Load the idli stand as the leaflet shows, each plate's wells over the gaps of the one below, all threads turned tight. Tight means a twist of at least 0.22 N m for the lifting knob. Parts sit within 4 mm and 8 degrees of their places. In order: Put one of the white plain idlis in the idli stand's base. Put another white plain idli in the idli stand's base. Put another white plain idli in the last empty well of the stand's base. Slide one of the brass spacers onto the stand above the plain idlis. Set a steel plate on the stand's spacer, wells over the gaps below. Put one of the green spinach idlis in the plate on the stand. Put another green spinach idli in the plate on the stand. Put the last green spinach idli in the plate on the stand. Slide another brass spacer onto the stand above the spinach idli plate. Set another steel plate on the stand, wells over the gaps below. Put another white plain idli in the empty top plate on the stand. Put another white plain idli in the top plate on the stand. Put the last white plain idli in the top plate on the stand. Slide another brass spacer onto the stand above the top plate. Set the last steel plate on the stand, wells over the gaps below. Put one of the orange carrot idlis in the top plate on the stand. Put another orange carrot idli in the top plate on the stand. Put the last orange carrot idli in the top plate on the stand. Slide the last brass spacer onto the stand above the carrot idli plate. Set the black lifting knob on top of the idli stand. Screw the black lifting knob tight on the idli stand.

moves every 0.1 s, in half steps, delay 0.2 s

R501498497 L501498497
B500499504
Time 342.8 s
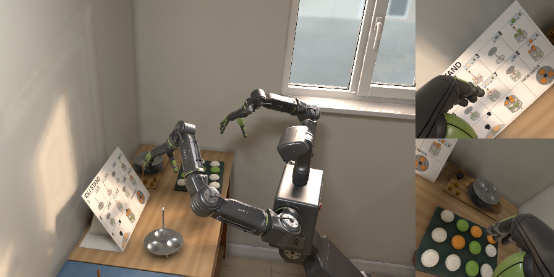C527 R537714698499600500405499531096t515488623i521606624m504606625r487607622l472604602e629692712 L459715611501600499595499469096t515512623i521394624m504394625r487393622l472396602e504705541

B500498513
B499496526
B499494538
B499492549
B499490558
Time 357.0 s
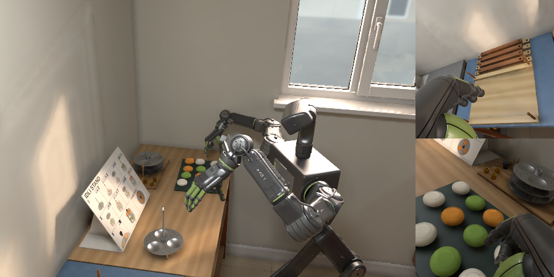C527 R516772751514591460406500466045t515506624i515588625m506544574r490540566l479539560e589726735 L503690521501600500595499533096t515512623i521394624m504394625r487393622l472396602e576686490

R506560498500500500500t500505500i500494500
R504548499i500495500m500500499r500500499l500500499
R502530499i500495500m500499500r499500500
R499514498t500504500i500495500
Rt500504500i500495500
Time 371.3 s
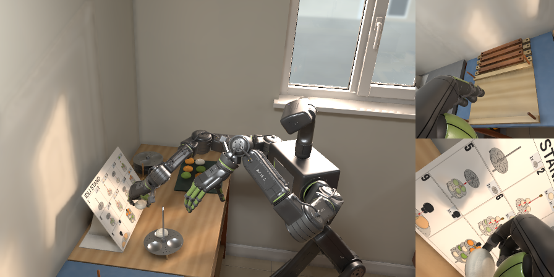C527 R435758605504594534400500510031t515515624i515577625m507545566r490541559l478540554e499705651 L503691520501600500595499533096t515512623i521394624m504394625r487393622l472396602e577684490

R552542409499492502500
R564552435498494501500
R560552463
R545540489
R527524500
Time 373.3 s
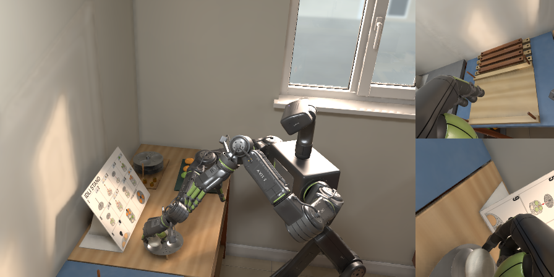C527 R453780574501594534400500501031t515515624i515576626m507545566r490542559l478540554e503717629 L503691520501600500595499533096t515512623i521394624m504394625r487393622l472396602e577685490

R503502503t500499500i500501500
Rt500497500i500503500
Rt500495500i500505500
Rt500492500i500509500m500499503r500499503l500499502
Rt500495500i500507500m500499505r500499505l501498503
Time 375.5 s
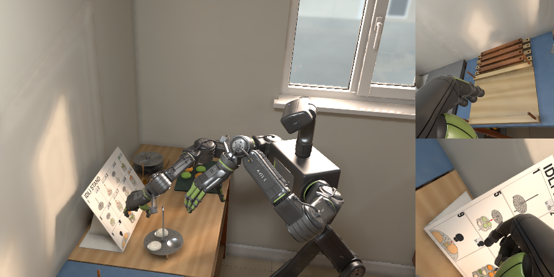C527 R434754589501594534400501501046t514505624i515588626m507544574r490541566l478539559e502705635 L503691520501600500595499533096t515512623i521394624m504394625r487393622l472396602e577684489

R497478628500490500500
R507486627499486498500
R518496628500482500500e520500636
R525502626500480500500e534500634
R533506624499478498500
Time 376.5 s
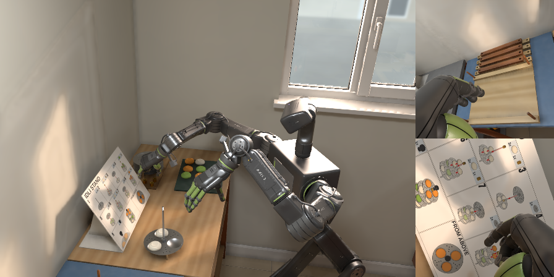C527 R439750657489594532405500468046t514505624i515588626m507544574r490541566l478539559e514703705 L503691521501600500595499533096t515512623i521394624m504394625r487393622l472396602e577684490

R555522615499472498500
R557522612499472498500
R559524612502472499500
R561526611502472499500
R564526608500472500500e598524527
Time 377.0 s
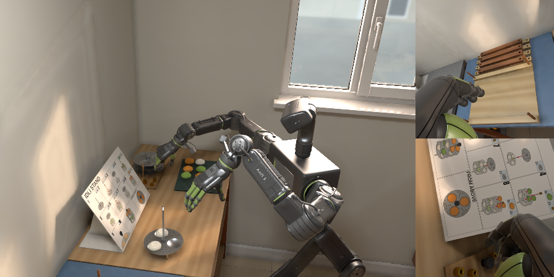C527 R455758692480594528418500442046t514505624i515588626m507544574r490541566l478539559e548712732 L503691521501600500595499533096t515512623i521394624m504394625r487393622l472396602e577685490

R564526608500474500500e589526519
R565530606500474500500e581526511
R569530605502474499500e571522506
R570530602502476499500e559528501
R570530600502478499500
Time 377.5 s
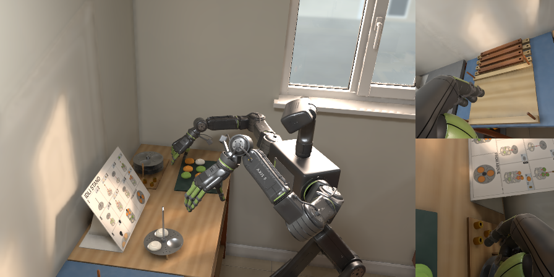C527 R470765719474594522433499425046t514505624i515588626m507544574r490541566l478539559e569717737 L503690521501600500595499533096t515512623i521394624m504394625r487393622l472396602e576685490

R572532600502480499500
R573534597502482499500
R567530584500488500500
R556524569500494500500
R539516547
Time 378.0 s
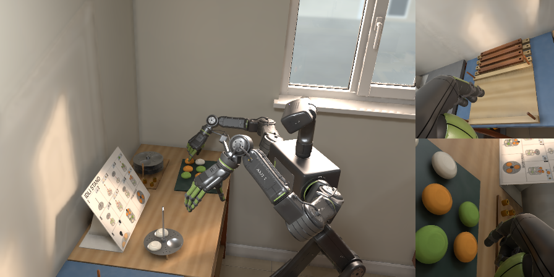C527 R490775746471594517448499414046t514505624i515588626m507544574r490541566l478539559e583724736 L503691521501600500595499533096t515512623i521394624m504394625r487393622l472396602e576685490

R523508527
R510502512
hold
hold
hold
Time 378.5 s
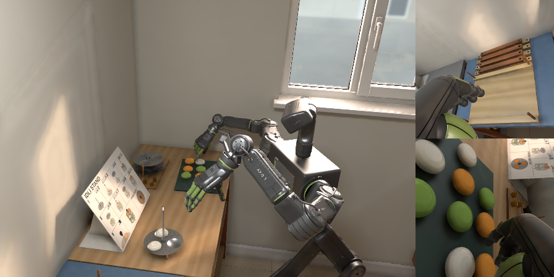C527 R497778756470594516450499414046t514505624i515588626m507544574r490541566l478539559e586726736 L503691521501600500595499533096t515512623i521394624m504394625r487393622l472396602e577685490

R501498498
R503498495
R502498493
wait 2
R504518499
R506538498t500505500i500497500
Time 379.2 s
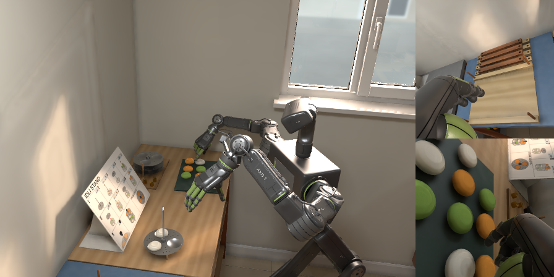C527 R497779755470594517450499414046t514505624i515588626m507544574r490541566l478539559e586726736 L503691521501600500595499533096t515512623i521394624m504394625r487393622l472396602e577685490

R503540497
R501532498i500497500
R501516498t500504500i500497500
Rt500504500i500497500
R502498499t500504500i500497500
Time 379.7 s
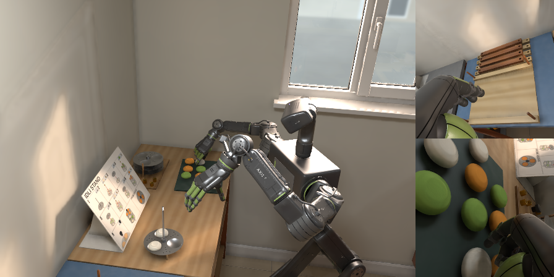C527 R498787755471594517450499414040t515509624i515586626m507544574r490541566l478539559e586728735 L503691521501600500595499533096t515512623i521394624m504394625r487393622l472396602e576685490

R502498499t500503500i500496500
Rt500503500i500496500
Rt500503500i500495500
Rt500504500i500494500
Rt501502500i501496500
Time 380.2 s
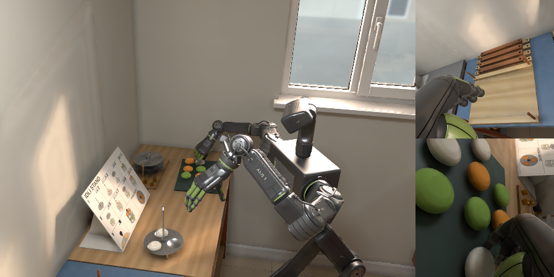C527 R498788755470594517449499414032t514515624i515580626m507544574r490541566l478539559e585729735 L503691521501600500595499533096t515512623i521394624m504394625r487393622l472396602e577685490

Rt501505499i501495499m500500497r500500497l501500498
hold
Rt500507499i500494499m500500497r500500497l501500497
Rm500500497r500500497
Rm500500497r500500497l500500498
Rm500500497l500501498
R501494498
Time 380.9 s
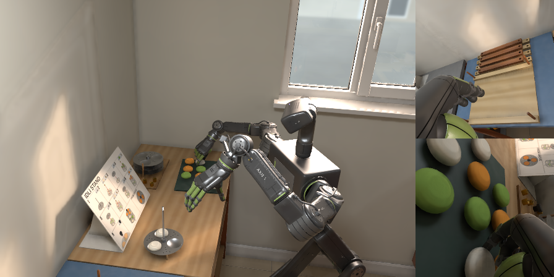C527 R498788755470594517450499414030t515516624i515578625m507544570r490540562l479539556e585729735 L503691521501600500595499533096t515512623i521394624m504394625r487393622l472396602e577685490

R501478496m500500498r500501498l500501499
R497458489
R489444462
R483440430
R481454401500498500500e515490500
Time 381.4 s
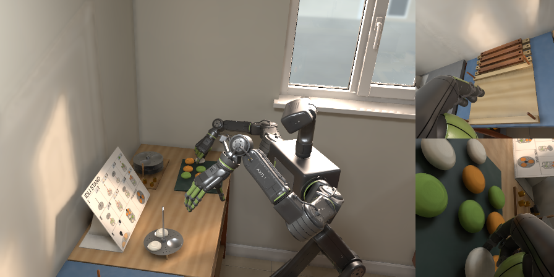C527 R497782753470594517449500414030t515516624i515578625m507544566r490541559l479541554e587726735 L503691521501600500595499533096t515512623i521394624m504394625r487393622l472396602e577685490

R480472383e508494500
R482484376500496500500e502490501
R487492374e497484503
R491498373498496501500e489486503
R495500372498496501500e478486504
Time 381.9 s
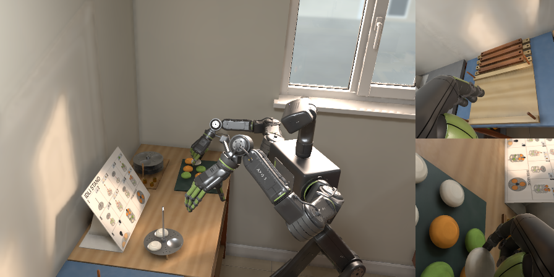C527 R492773727471594517451500413030t515516624i515578625m507544566r490541559l479541554e589723736 L503691521501600500595499533096t515512623i521394624m504394625r487393622l472396602e577685490

R497500371498496501500e468486505
R498502373498496501500e454482506
R499502373500496500500e439484504
R501502372500496500500e425488500
R501500372498496501500e413488495
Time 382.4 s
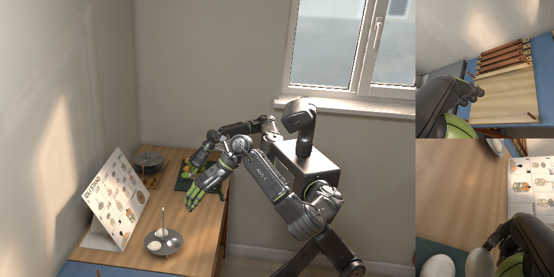C527 R490774692470594516454500411030t515516624i515578625m507544566r490541559l479541554e581719737 L503691521501600500595499533096t515512623i521394624m504394625r487393622l472396602e576685490

R501500372498494501500e398486487
R500500375
R500500375498496501500
R499500373498496499500
R498500373500496500500
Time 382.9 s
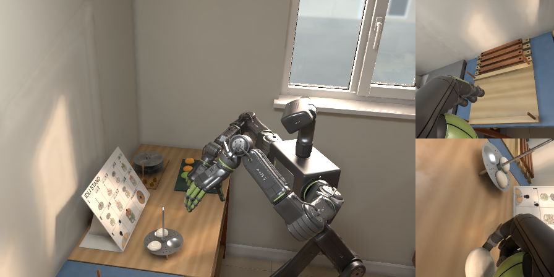C527 R490775654469594514459500409030t515516624i515578625m507544566r490541559l479541554e548713731 L503691521501600500595499533096t515512623i521394624m504394625r487393622l472396602e576685490

R496498374500496500500e370478407
R494498375
R488498376498496501500
R484498375
R476496378499496502500e429494381
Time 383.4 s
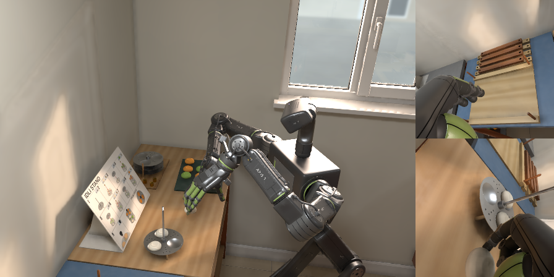C527 R488775623469594513462501408030t515516624i515578625m507544566r490541559l479541554e519709712 L503691521501600500595499533096t515512623i521394624m504394625r487393622l472396602e577684490

R469496382
R460496395500498500500
R457496411500498500500
R463496438
R475498464498498501500
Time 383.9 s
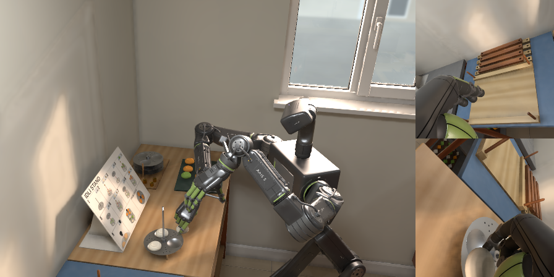C527 R480775590469594513464501407030t515516624i515578625m507544566r490541559l479541554e501708680 L503691520501600500595499533096t515512623i521394624m504394625r487393622l472396602e577685490

R487498485
hold
hold
R501498504
hold
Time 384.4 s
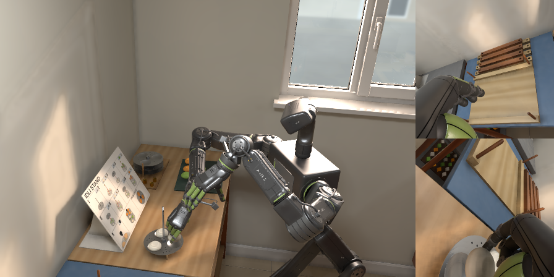C527 R474775579469594512465500406030t515516624i515578625m507544566r490541559l479541554e499709670 L503691520501600500595499533096t515512623i521394624m504394625r487393622l472396602e577685490

hold
R501498504
R502498506
R502498506
hold
hold
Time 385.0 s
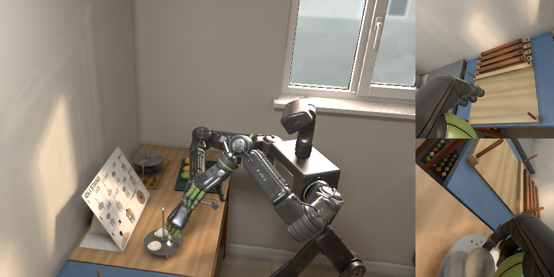C527 R473775580468594512465500406030t515516624i515578625m507544566r490541559l479541554e499709671 L503691520501600500595499533096t515512623i521394624m504394625r487393622l472396602e577685490

hold
R501514504
R502532506e499514496
R502534506
R502524501t499504500i501495500
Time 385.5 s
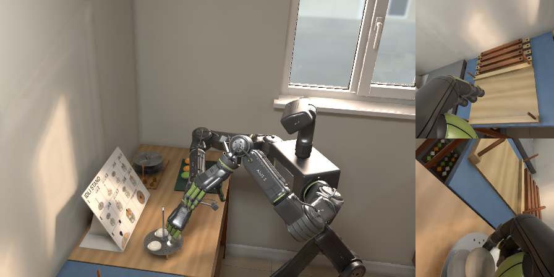C527 R473779581468594512465500406030t515516624i515578625m507544566r490541559l479541554e499711671 L503691520501600500595499533096t515512623i521394624m504394625r487393622l472396602e577685490

R502514501t500501500i500498500
Rt500499500i500501500
Rt501497500i500504500
Rt500495500i500505500
Rt500493500i500507500m500500504r500500502l500499502
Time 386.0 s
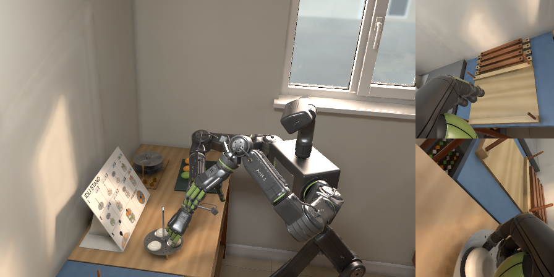C527 R473783581468594512465500406032t514514624i515579625m507544566r490541559l479541554e499713671 L503691520501600500595499533096t515512623i521394624m504394625r487393622l472396602e577685490

Rm500500506r500499504l500498503
Rm500500506r500499504
Rm500500504r500499504l501499503
hold
hold
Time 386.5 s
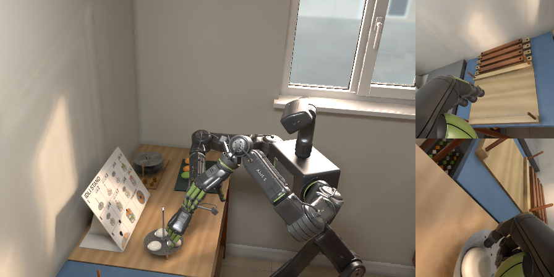C527 R473783581468594512465500406043t515507624i515586625m507544572r491540563l478539557e499713671 L503691520501600500595499533096t515512623i521394624m504394625r487393622l472396602e577684490

Rr499500501l500500501
Rm500500501
Rl500501501
hold
R502496499
R501484496500504500500
R497470490500510500500
R495466483501524502500
R491470476501538502500
